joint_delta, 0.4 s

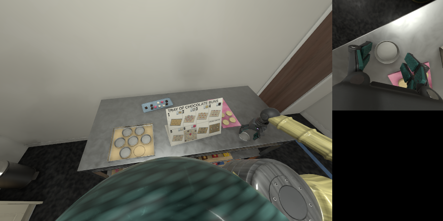R joints 105 123 57 115 73 75 -131, 288 -742 875, 0 0 -100, 79 62 0, 84. Torso joints 782. Base. Head -20 50. Camera 123 -37 1626, 60 -21 -77, -34 -94 -1

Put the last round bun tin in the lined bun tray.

R504495490479507490486500 B500500500 E501500
